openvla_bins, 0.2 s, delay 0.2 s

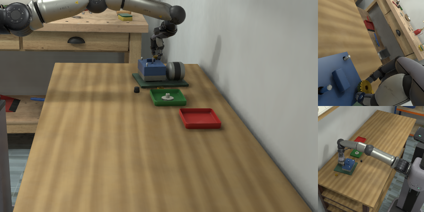R -9 -198 1888, -4 93 35, -56 -32 77, 11, tips 13 23 104, 13 55 105, 6 38 53, -8 35 47. Base. Camera 549, 4 -94 -34

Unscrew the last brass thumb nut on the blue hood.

128 128 128 127 164 142 37 129 121 130 127 135 130 128 128 128 128 128 128 128 128 128
